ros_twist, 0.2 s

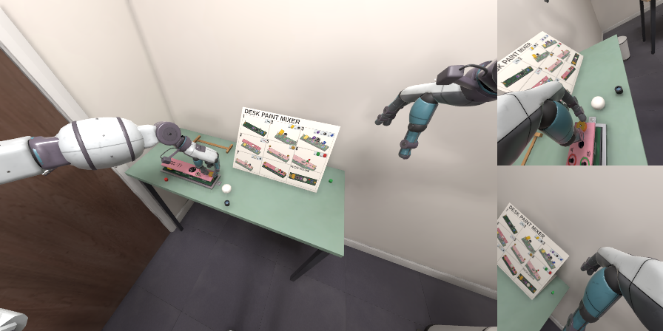R 616 -319 369, 0 0 -100, 100 0 0, 119, tips 21 -14 152, 30 130 154, 6 130 155. L 640 260 68, 2 1 -100, -32 95 0, 2, tips 13 -42 154, 32 -75 155, 9 -56 87. Base. Head 9 48. Camera 192 12 645, 67 11 -74, 16 -99 0

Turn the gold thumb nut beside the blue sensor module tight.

right_twist: {linear: {x: 0.000, y: 0.000, z: 0.000}, angular: {x: 0.00, y: 0.00, z: 0.00}}
right_gripper: {position: 0.119}
right_thumb: {thumb_x: 0.000, thumb_y: 0.000, thumb_z: 0.000}
right_index: {index_x: 0.000, index_y: 0.000, index_z: 0.000}
right_middle: {middle_x: 0.000, middle_y: 0.000, middle_z: 0.000}
left_twist: {linear: {x: 0.000, y: 0.000, z: 0.000}, angular: {x: 0.00, y: 0.00, z: 0.00}}
left_gripper: {position: 0.000}
left_thumb: {thumb_x: -0.005, thumb_y: -0.008, thumb_z: 0.001}
left_index: {index_x: 0.009, index_y: 0.007, index_z: 0.000}
left_middle: {middle_x: 0.000, middle_y: 0.000, middle_z: 0.000}
cmd_vel: {linear: {x: 0.000, y: 0.000}, angular: {z: 0.00}}
head: {pan: 0.00, tilt: 0.00}
